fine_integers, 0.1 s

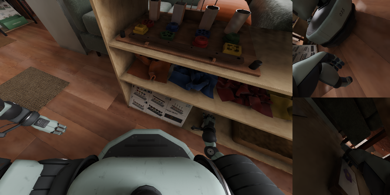R 360 -435 39, 32 -23 -92, 74 -55 39, 0, tips 54 80 67, 19 68 88, 3 71 93, -11 66 89. L 250 468 216, 5 17 -98, 26 95 18, 36, tips 13 -15 104, 17 -64 105, 3 -64 105, -11 -64 102. Base. Head 0 57. Camera 120 0 741, 54 0 -84, 0 -100 0
35986,-43531,3867,24814,12433,2595,0,5373,8039,6720,1917,6785,8849,339,7121,9350,-1141,6575,8859,24989,46804,21650,4072,30789,2772,3642,1286,-1457,10419,1718,-6359,10493,345,-6360,10539,-1053,-6411,10216,0,0,0,-17,9992

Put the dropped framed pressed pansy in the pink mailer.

35827,-43484,3524,24883,12473,2534,0,5370,8038,6720,1986,6804,8811,406,6713,9324,-1143,6563,8855,24998,46801,21659,4071,30785,2783,3629,1294,-1460,10419,1747,-6404,10512,353,-6421,10532,-1103,-6442,10257,-28,761,-129,-16,9984
